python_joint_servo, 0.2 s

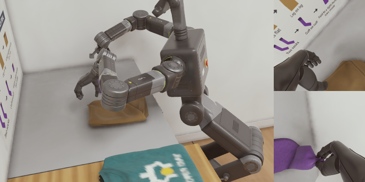R joints 108 25 -100 93 60 -115 78, 539 -208 908, -26 -48 -84, 87 -49 1, 1, tips 16 45 121, 22 60 126, 4 61 125, -12 54 122, -28 56 109. L joints 118 66 -97 133 66 -87 82, 443 259 932, 0 0 -100, -96 -27 0, 56, tips 15 -11 124, 21 -83 125, 4 -83 125, -13 -83 122, -28 -85 109. Torso joints 192. Base. Camera -231 1507 1746, 28 -82 -50, -95 -30 -5
right.servo_j([1.879, 0.435, -1.740, 1.622, 1.045, -2.013, 1.369])
right.gripper.move(0.001)
right.move_thumb(0.016, 0.045, 0.121)
right.move_index(0.022, 0.060, 0.126)
right.move_middle(0.004, 0.061, 0.125)
right.move_ring(-0.012, 0.054, 0.122)
right.move_little(-0.028, 0.056, 0.109)
left.servo_j([2.053, 1.151, -1.694, 2.313, 1.153, -1.517, 1.434])
left.gripper.move(0.056)
left.move_thumb(0.015, -0.011, 0.124)
left.move_index(0.021, -0.083, 0.125)
left.move_middle(0.004, -0.083, 0.125)
left.move_ring(-0.013, -0.083, 0.122)
left.move_little(-0.028, -0.085, 0.109)
torso.move(0.192)
base.move(0.000, 0.000, 0.000)

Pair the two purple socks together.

right.servo_j([1.918, 0.370, -1.837, 1.583, 1.070, -2.012, 1.326])
right.gripper.move(0.000)
right.move_thumb(0.021, 0.079, 0.099)
right.move_index(0.019, 0.033, 0.113)
right.move_middle(0.005, 0.047, 0.119)
right.move_little(-0.028, 0.055, 0.109)
left.servo_j([2.052, 1.151, -1.695, 2.313, 1.152, -1.516, 1.434])
left.move_index(0.021, -0.082, 0.125)
